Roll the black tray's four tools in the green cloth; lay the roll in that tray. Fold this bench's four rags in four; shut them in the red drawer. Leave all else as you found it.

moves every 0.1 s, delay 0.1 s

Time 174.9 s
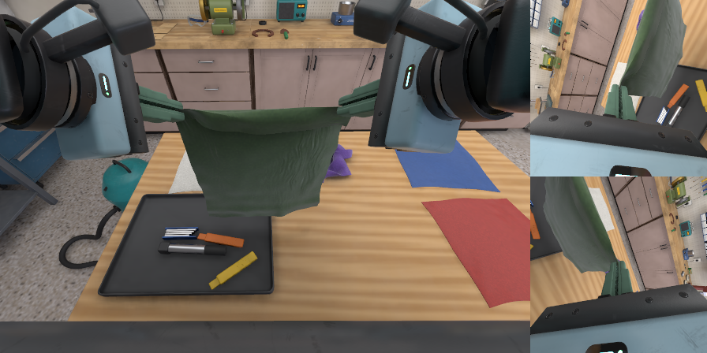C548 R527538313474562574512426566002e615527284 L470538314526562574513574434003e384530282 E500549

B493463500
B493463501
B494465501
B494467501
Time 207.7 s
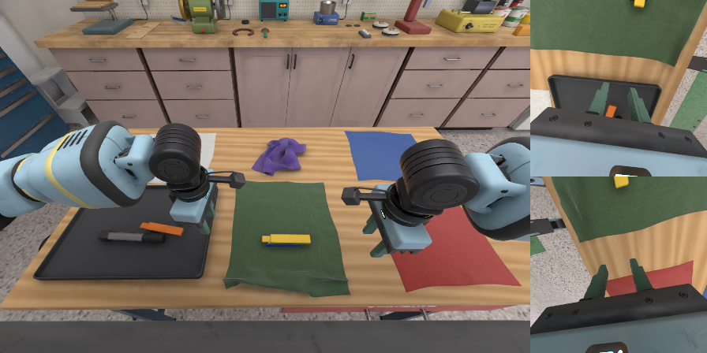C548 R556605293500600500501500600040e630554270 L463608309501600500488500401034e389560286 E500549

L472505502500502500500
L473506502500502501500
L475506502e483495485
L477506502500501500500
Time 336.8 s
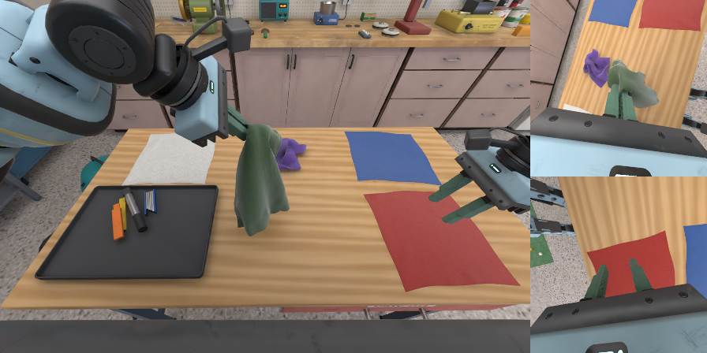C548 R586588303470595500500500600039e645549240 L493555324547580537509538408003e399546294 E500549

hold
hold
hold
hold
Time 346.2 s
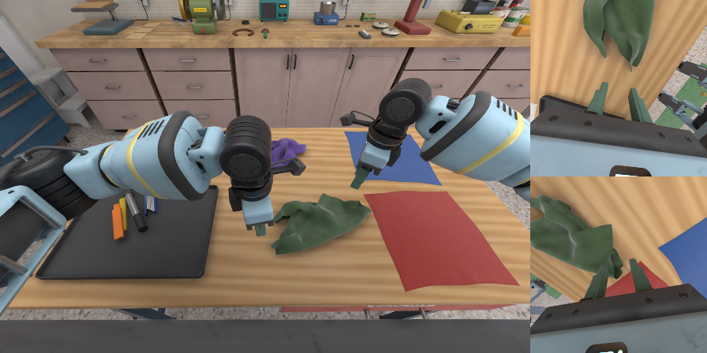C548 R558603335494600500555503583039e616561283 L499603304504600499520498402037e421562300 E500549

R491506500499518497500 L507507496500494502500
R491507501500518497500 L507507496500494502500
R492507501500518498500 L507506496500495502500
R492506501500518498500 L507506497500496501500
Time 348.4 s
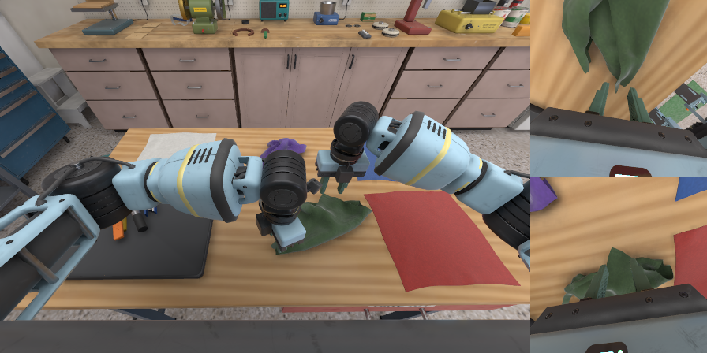C548 R546614336500600500600500499039e606569288 L508614301500600500540500408034e432567300 E500549

R501508499 L500508499500499500500
R501509499 L501509499
R500510499 L501510499
R500511499 L501510499
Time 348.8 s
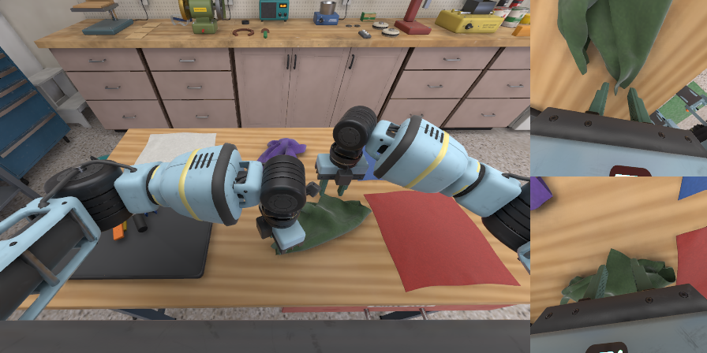C548 R546618335500600500600500499042e606570287 L508618300500600500541500409034e432570299 E500549

R500511499 L501509499
R500509499 L501509499501500499503
R500507499 L501507499
R500506500 L500505500500500500500
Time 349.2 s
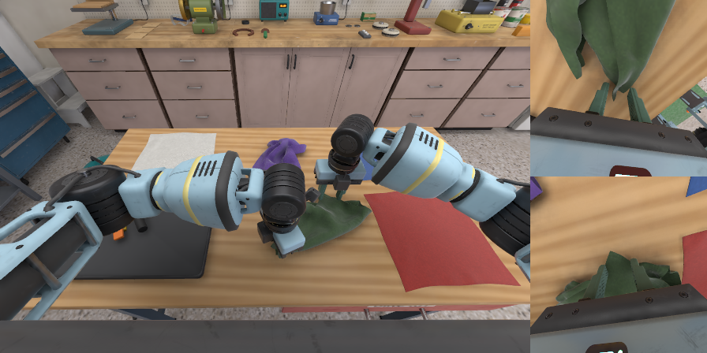C548 R546622335500600500600500499042e606572286 L509622300501600500540500409037e431572299 E500549

R500503500 L500503500
R500501500
L500500500
hold
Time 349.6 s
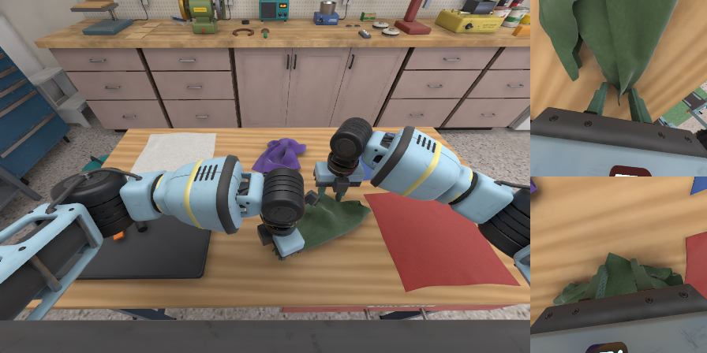C548 R546623335500600500600500499042e606573286 L509623300500600500540500409037e432572298 E500549

hold
hold
L500500500500500500463
hold
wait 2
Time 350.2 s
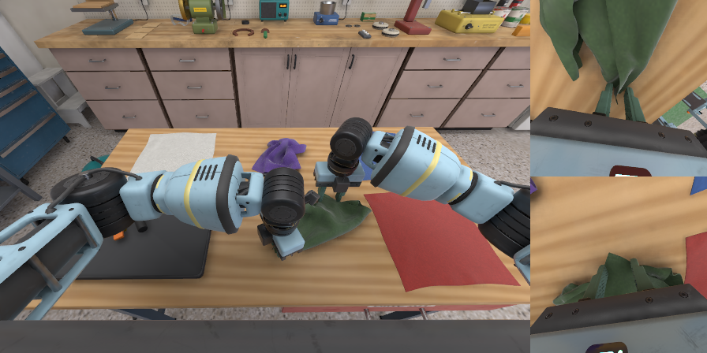C548 R546623335500600500600500499042e606573286 L509623300500600500540500409007e432572298 E500549

hold
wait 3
R500501500
R500502500
R500504500
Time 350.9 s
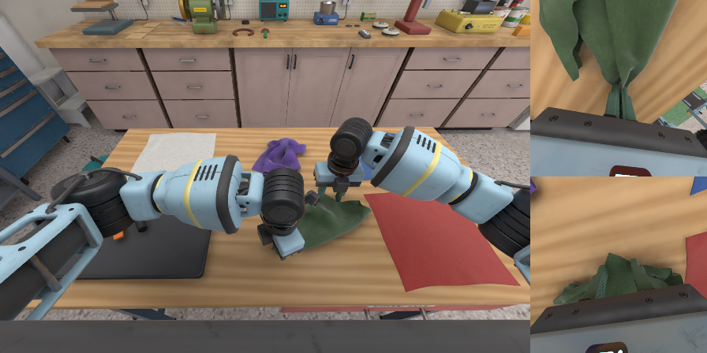C548 R546623335500600500600500499042e606573286 L509623300500600500540500409002e432572298 E500549

R500504500
R500504500
R500504500
R501504500500500499492
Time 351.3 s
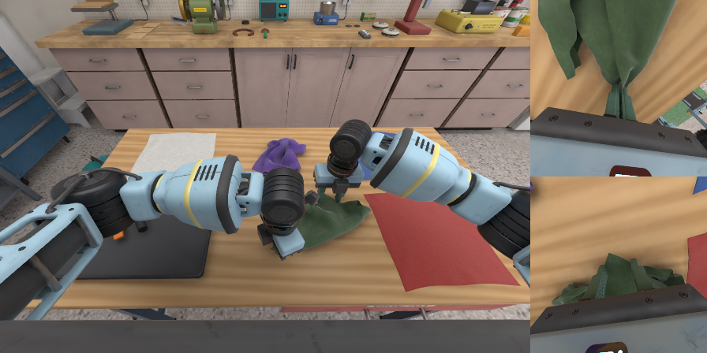C548 R546624335500600500600500499042e606573286 L509623300500600500540500409002e432572299 E500549

hold
R501503500
hold
R501504500501500500495
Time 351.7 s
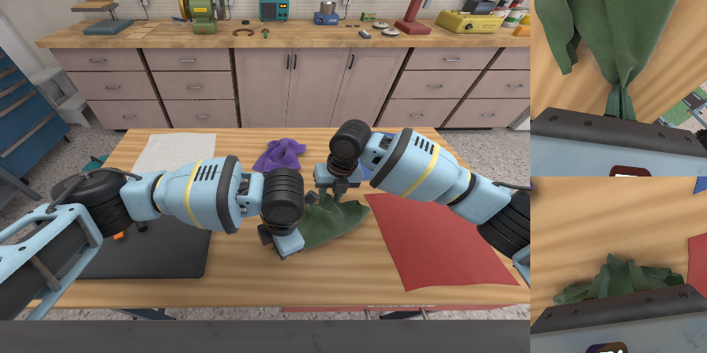C548 R546624335500600500600500500034e606573286 L509623300500600500540500409002e432572299 E500549

hold
R501503500
hold
R501503500499500499493
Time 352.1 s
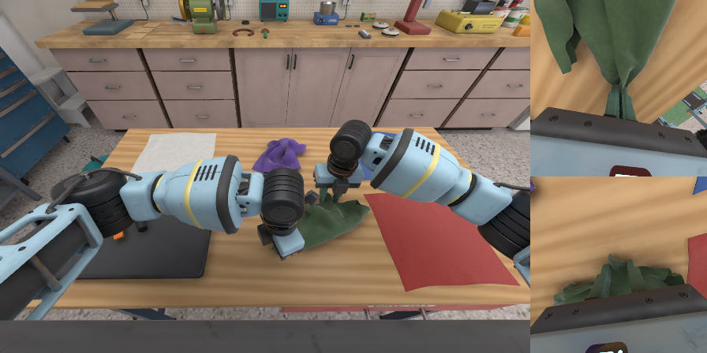C548 R546624335500600500600500500030e606573286 L509623300500600500540500409002e432572299 E500549

hold
R500503500500500500500
hold
R501504499500501500494
hold
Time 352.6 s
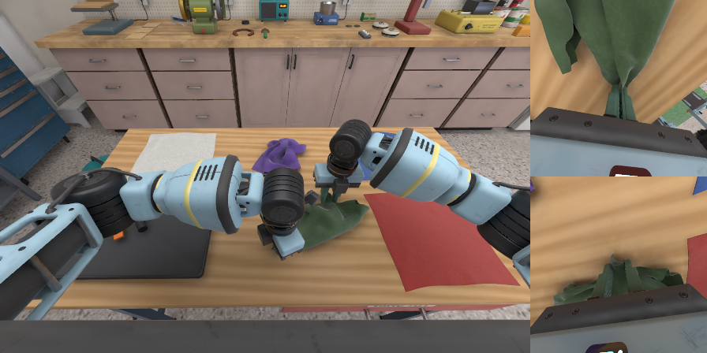C548 R546624335500600500600500499018e606573286 L509623300500600500540500409002e432572299 E500549

hold
R500503500
R500503500500499500493
hold
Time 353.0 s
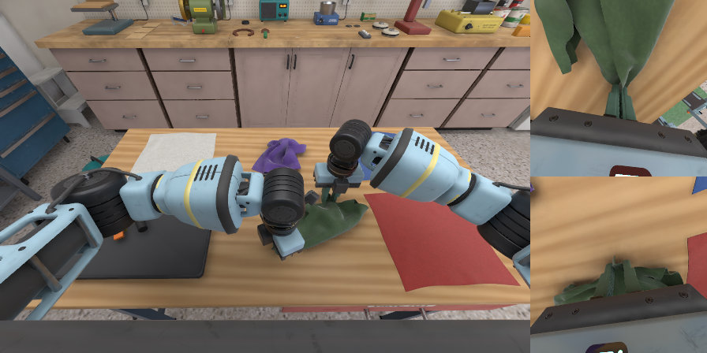C548 R546624335500600500600500500012e606573286 L509623300500600500540500409002e432572299 E500549

R501504499
hold
R500504499500501499494
R500503499500501499494
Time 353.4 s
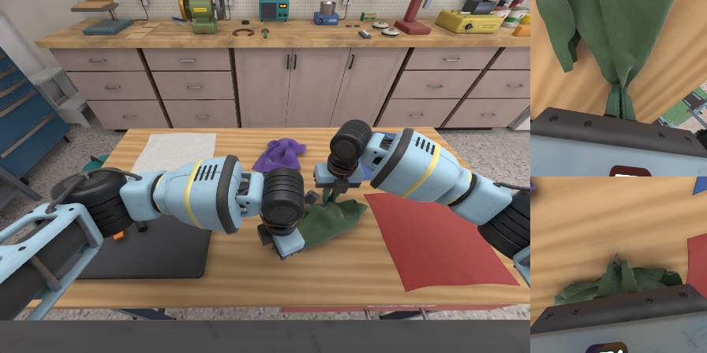C548 R546624335500600500600500499004e606573286 L509623300500600500540500409002e432572299 E500549

R500504500500500500500
hold
R501503499
hold
hold
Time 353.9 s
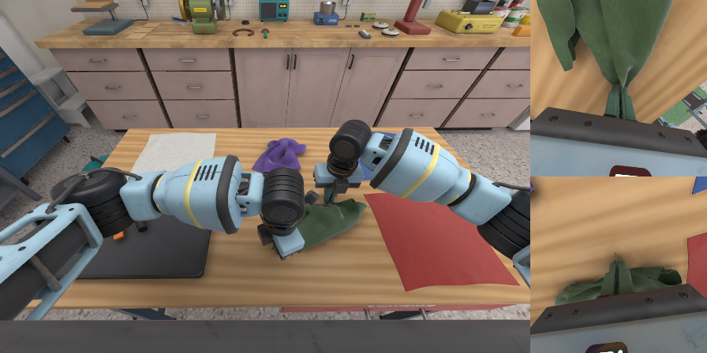C548 R546624335500600500600500499004e606573286 L509623300500600500540500409002e432572299 E500549

R500504500
hold
hold
hold
hold
R500503499
hold
hold
R500504500
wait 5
R500503499
hold
hold
R500504500
hold
hold
hold
